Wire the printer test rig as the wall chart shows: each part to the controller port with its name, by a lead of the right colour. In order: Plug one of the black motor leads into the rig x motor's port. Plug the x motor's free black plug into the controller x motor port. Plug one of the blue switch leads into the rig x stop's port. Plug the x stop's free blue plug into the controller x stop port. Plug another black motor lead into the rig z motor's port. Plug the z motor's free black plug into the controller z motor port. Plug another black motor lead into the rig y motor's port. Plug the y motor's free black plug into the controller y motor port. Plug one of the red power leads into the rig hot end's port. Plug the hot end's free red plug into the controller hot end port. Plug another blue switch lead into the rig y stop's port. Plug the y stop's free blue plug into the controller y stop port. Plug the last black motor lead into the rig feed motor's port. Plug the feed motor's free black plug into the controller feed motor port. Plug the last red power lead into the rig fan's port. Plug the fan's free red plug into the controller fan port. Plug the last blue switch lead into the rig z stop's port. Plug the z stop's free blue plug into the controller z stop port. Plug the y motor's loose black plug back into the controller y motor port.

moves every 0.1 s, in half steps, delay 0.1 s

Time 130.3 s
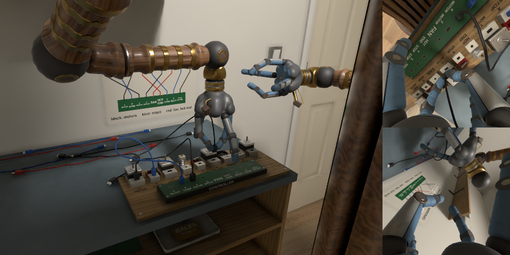C521 R558544494401500486500400500023t500479679i646500657m500521679r354500657e685530417 L521589450502600493411499455007t500512679i616500677m500485679r384500677e434512395

L498518498498500500500
L500520498
L500518498
L498514498
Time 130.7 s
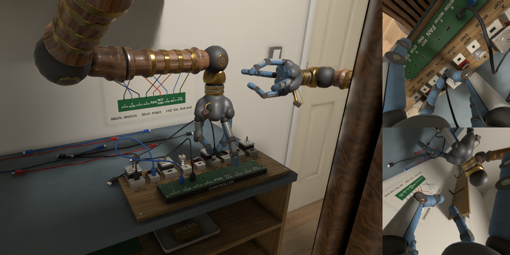C521 R558544494401500486500400500023t500479679i646500657m500521679r354500657e685530417 L521593450502600492411499455007t500512679i616500677m500485679r384500677e435514395

L498510496
L500508496
L500508498
hold
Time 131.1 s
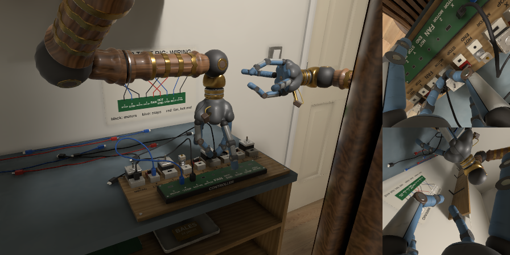C521 R558544494401500486500400500023t500479679i646500657m500521679r354500657e685530417 L521595450502600492411499455007t500512679i616500677m500485679r384500677e435515394

R498498498
hold
L500504496
hold
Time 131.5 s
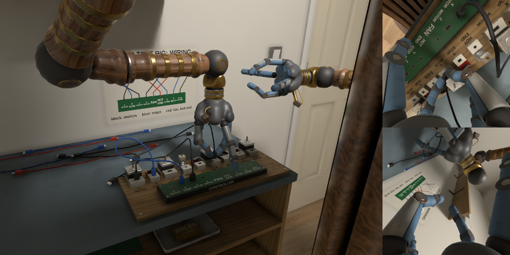C521 R558544494401500486500400500023t500479679i646500657m500521679r354500657e685530417 L521595450502600492411499455007t500512678i616500677m500485679r384500677e436515394

L500506496
L500508496
L500512496
L500512498
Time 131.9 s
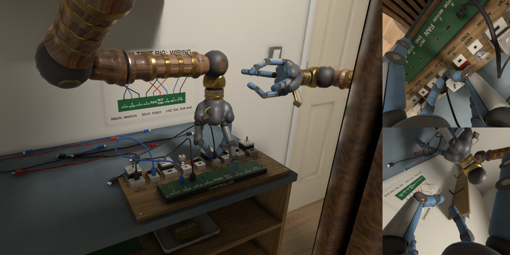C521 R558544494401500486500400500023t500479679i646500657m500521679r354500657e685530417 L521596450502600493411499455007t500512678i616500677m500485679r384500677e436515394

L500512496
L500512496
hold
hold
